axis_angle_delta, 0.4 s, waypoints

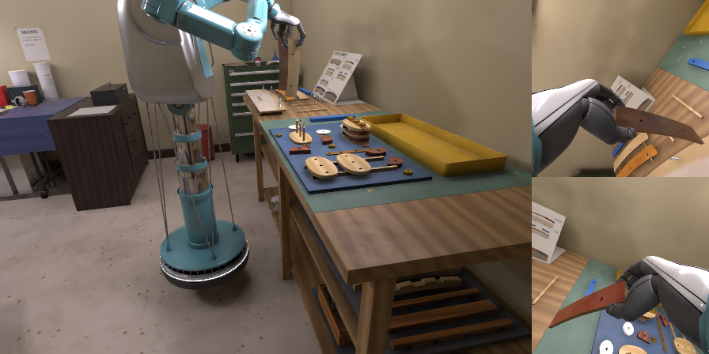R 489 3 1211, 14 26 -95, 99 -12 11, 36, tips 14 22 124, 21 80 125, 4 65 122. L 470 305 1241, 12 29 -95, -98 -10 -15, 37, tips 15 -19 124, 21 -78 125, 5 -64 122. Base. Camera 330 -1432 1266, 1 91 -41, 100 -3 -5

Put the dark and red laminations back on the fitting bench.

right position: -0.1 0.0 0.1; rotation: 0.84 -0.54 -0.08 0.1; gripper: 2.1; thumb: 0.5 2.8 -0.8; index: -0.1 -2.7 -0.6; middle: 0.0 0.0 0.1
left position: -0.1 0.0 0.1; gripper: 2.2; thumb: 0.4 -2.7 -0.7; index: -0.1 2.6 -0.7; middle: 0.0 0.1 0.0
base: 3.4 11.4 2.6
